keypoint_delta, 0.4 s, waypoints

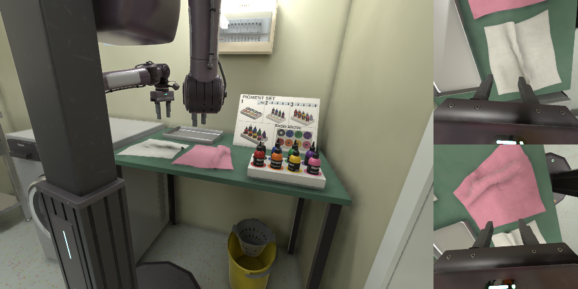R -70 186 837, 1 100 0, -56 0 -83, 49. L -257 186 966, 1 100 0, -56 1 -83, 49. Base. Camera 343, 1 32 95, 100 -4 0

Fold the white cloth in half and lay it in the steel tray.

R502500499500500500500500500 L502500499500499500500499500 B476547580
